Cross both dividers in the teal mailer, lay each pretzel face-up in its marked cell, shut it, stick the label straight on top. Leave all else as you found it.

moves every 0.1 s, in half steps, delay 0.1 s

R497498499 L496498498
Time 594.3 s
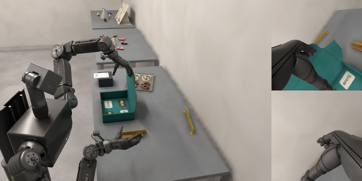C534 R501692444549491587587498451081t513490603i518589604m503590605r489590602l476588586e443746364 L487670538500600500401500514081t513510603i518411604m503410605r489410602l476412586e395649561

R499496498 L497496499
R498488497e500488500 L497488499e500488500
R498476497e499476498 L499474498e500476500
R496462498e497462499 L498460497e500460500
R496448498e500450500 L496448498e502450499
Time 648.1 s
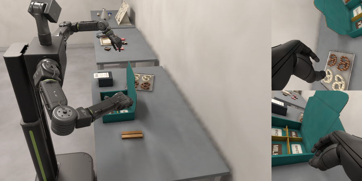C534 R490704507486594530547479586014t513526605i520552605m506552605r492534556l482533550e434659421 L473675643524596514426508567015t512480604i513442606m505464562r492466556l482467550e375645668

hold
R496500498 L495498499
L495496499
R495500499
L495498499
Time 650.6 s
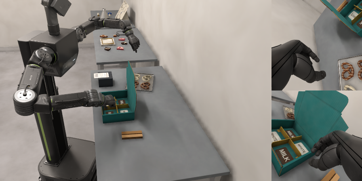C534 R469705508499594533576479562014t513526605i520552605m506552605r492534556l482533550e385659451 L505674640527596504457508590015t512480604i513442606m505464562r492466556l482467550e425643702

hold
hold
hold
hold
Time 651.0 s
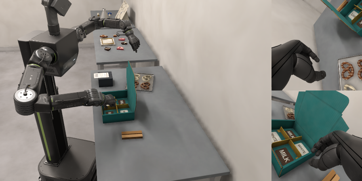C534 R469704509499594533576479562014t513526605i520552605m506552605r492534556l482533550e385659451 L506674641527596504457508590015t512480604i513442606m505464562r492466556l482467550e424643702

L508542490502514499500
L518586483502528496500
L520620479502542496500
L514628480504546495500
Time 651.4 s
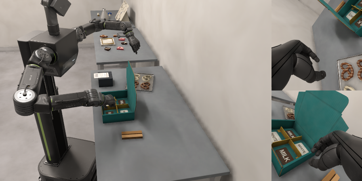C534 R469704509499594533576479562014t513526605i520552605m506552605r492534556l482533550e385659451 L507679640528596503463508592015t512480604i513442606m505464562r492466556l482467550e427651701

L499624487508548493500
L483622491508548490500
L472626496508546486500
L467632496509544483500e483544491
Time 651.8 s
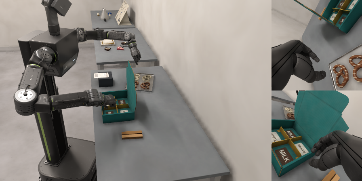C534 R469704509499594533576479562014t513526605i520552605m506552605r492534556l482533550e385659451 L509697637530595498485507599015t512480604i513442606m505464562r492466556l482467550e430666696

L473638490508538482500
L481632483508532482500
L488596484506520487500
L494552490
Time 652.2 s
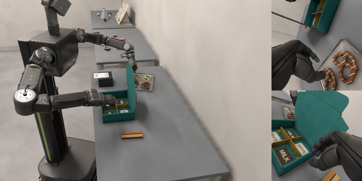C534 R469704509499594533576479562014t513526605i520552605m506552605r492534556l482533550e385659451 L505722636539592494511502599015t512480604i513442606m505464562r492466556l482467550e427674694

L495518496502504496500
hold
hold
hold
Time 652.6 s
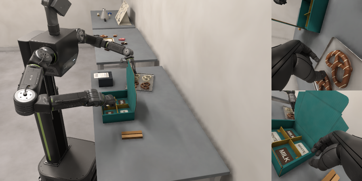C534 R469704509499594533576479562014t513526605i520552605m506552605r492534556l482533550e385659451 L504728634542591494516500599015t512480604i513442606m505464562r492466556l482467550e427678693

L499532498
L501564497498498501500
L501580497
L499574498
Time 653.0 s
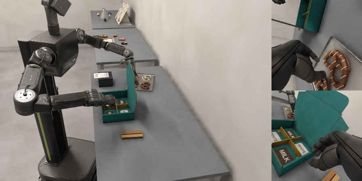C534 R469704509499594533576479562014t513526605i520552605m506552605r492534556l482533550e385659451 L504732634542591493516500599015t512480604i513442606m505464562r492466556l482467550e427680691

L497548499
hold
hold
hold
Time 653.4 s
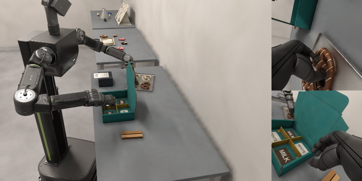C534 R469704509499594533576479562014t513526605i520552605m506552605r492534556l482533550e385659451 L505742634541591493515501599015t512480604i513442606m505464562r492466556l482467550e426685688

hold
hold
hold
L500500500
L501500502
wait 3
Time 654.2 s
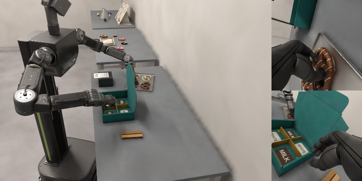C534 R469704509499594533576479562014t513526605i520552605m506552605r492534556l482533550e385659451 L505742634541591493515501599015t512480604i513442606m505464562r492466556l482467550e427686688

Lt500495500i500506500
hold
Li500507499
Lt500496500i501507499
Lt500497500i501506500
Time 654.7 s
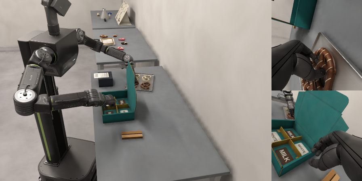C534 R469704509499594533576479562014t513526605i520552605m506552605r492534556l482533550e385659451 L505742634541591493515501599007t513475604i513447605m505464562r492466556l482467550e427686688

Lt500496500i500503500
Lt500497499i500503499
Lt501493498i501507497m500500498r500500498l500500498
L500488500m500500497l501500498
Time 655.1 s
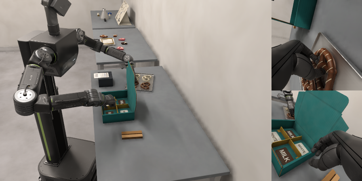C534 R469704509499594533576479562014t513526605i520552605m506552605r492534556l482533550e385659451 L505742634541591493515501599006t512474605i513449606m505463562r492466556l482467550e427686688

L500466500t501492498i501509498r500500497
L498446501t501494499i501505499m500500497l501500498
L497434499t500495499m500500497r500500498
L497442499r500499498
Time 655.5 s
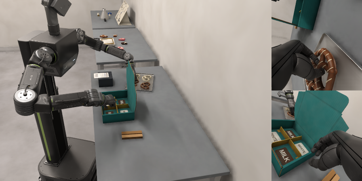C534 R469704509499594533576479562014t513526605i520552605m506552605r492534556l482533550e385659451 L505737634541591493515500599005t513474604i513450606m505463559r492467553l483467547e427684689

L497460499l500499499
hold
hold
hold
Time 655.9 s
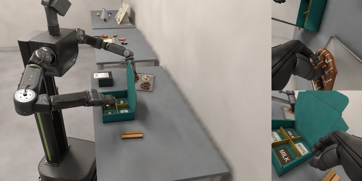C534 R469704509499594533576479562014t513526605i520552605m506552605r492534556l482533550e385659451 L505731634541591493515500599005t513474605i513450606m505463557r492466551l482466546e427680691

hold
L466474490502502511500
L431450478503504521500
L404432463505506532500
L395428450505506536500
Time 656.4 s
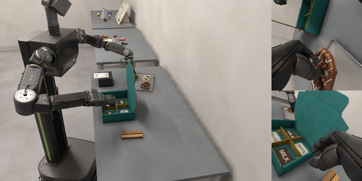C534 R469704509499594533576479562014t513526605i520552605m506552605r492534556l482533550e385659451 L501728633537592494516500599005t513474605i513450606m505463557r492466551l482466546e426677693

L396432438504506539500
L401438426503504537500t501493498i501506498
L411446411503502533500m500500499r500499499l500500499
L420456399503498529500t501492498i501507498r500499498
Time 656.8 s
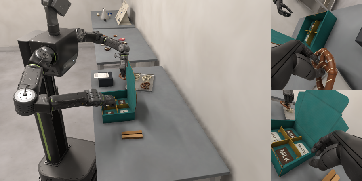C534 R469704509499594533576479562014t513526605i520552605m506552605r492534556l482533550e385659451 L484717624518598495519501598005t512474605i514450606m505463557r492466551l482466546e427671696

L432468384500492521500m500500498
L448482375499488510500i501508497l500499499e555550444
L469496368501482497500t501493498i501507497
L487510366500476484500t501492498i501508497r500500499
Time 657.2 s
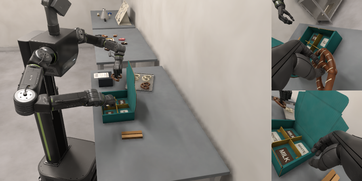C534 R469704509499594533576479562014t513526605i520552605m506552605r492534556l482533550e385659451 L473712606506600497515502599004t513474604i514450606m505463555r492465549l482466545e433678690

L507522373499472475500m500499499l500500499
L523530385500470468500
L536534403502470464500
L546540415503468461500
